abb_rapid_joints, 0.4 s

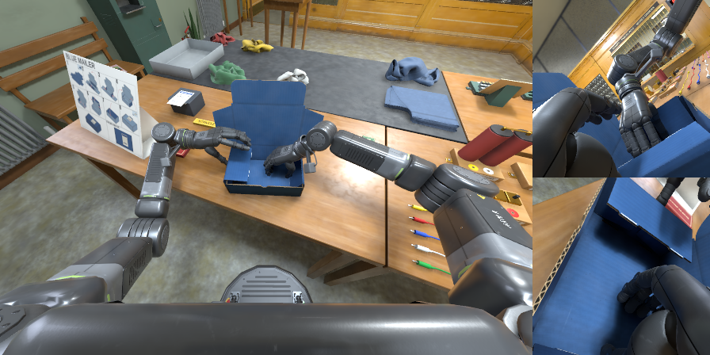R joints 65 34 -76 92 83 -55 -27, 472 -48 17, 0 0 -100, 23 97 0, 50, tips 15 19 124, 21 87 125, 5 80 125, -13 82 122, -27 84 109. L joints 37 15 -4 72 101 -95 -75, 486 102 107, -4 -74 -67, 4 67 -74, 96, tips 15 14 123, 21 -104 125, 4 -106 126, -12 -106 121, -28 -104 102. Torso joints 290. Base. Head 0 53. Camera 86 2 550, 57 0 -82, 0 -100 0
T_ROB_R: MoveAbsJ [65.3,34.2,-75.8,92.1,83.4,-55.1,-26.8], vmax, fine, tool0;
T_ROB_R: g_MoveTo 49.6;
T_ROB_R: Set_thumb [15.2,18.7,124.0];
T_ROB_R: Set_index [20.6,86.6,125.4];
T_ROB_R: Set_middle [4.6,79.9,124.8];
T_ROB_R: Set_ring [-12.6,81.9,121.9];
T_ROB_R: Set_little [-27.3,84.5,109.0];
T_ROB_L: MoveAbsJ [36.6,14.8,-4.0,71.9,101.2,-95.3,-75.0], vmax, fine, tool0;
T_ROB_L: g_MoveTo 96.0;
T_ROB_L: Set_thumb [15.2,13.6,122.5];
T_ROB_L: Set_index [21.2,-103.8,124.9];
T_ROB_L: Set_middle [4.0,-106.2,125.6];
T_ROB_L: Set_ring [-12.1,-106.5,121.5];
T_ROB_L: Set_little [-28.0,-104.1,102.3];
Set_torso [290.0];
Set_base [0.0,0.0,0.0];
Set_head [0.1,52.7];

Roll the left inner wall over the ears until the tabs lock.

T_ROB_R: MoveAbsJ [65.1,34.0,-76.8,91.6,82.7,-55.8,-26.8], vmax, fine, tool0;
T_ROB_R: g_MoveTo 53.3;
T_ROB_R: Set_thumb [15.2,13.2,123.9];
T_ROB_R: Set_index [20.6,81.6,125.4];
T_ROB_R: Set_middle [4.5,81.7,124.8];
T_ROB_R: Set_ring [-12.5,82.1,121.9];
T_ROB_L: MoveAbsJ [36.5,14.2,-4.2,72.2,101.0,-94.7,-74.8], vmax, fine, tool0;
T_ROB_L: Set_thumb [15.2,9.5,123.5];
T_ROB_L: Set_index [21.3,-105.8,124.7];
T_ROB_L: Set_middle [4.0,-106.4,125.5];
T_ROB_L: Set_ring [-12.0,-106.4,121.5];
T_ROB_L: Set_little [-28.0,-103.7,102.3];
Set_base [0.1,0.0,0.0];
Set_head [0.2,52.5];
